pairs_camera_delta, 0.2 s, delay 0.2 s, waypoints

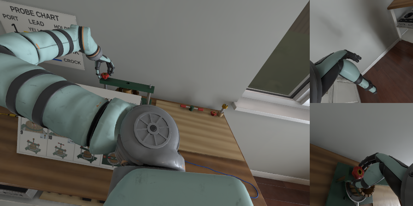R -244 -138 643, -18 77 61, 55 -44 71, 43, tips 13 12 104, 18 67 105, 4 67 105. L -390 446 -223, -16 77 62, 98 18 3, 81, tips 13 10 103, 18 -89 104, 3 -89 105. Base. Head -85 38. Camera 1343, 17 -77 -62

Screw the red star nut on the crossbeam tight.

R: position x=+1 y=+0 z=+1 rotation rx=+8.5 ry=-37.2 rz=-30.1 grip=+1 thumb thumb_x=+0 thumb_y=+0 thumb_z=+0 index index_x=+0 index_y=+0 index_z=+0 middle middle_x=+0 middle_y=-1 middle_z=+0 | L: position x=+1 y=-1 z=+0 rotation rx=+0.0 ry=-0.1 rz=+0.2 | base forward=+0 left=+0 turn_left=+0.0 | head pan=+0.9 tilt=-0.1
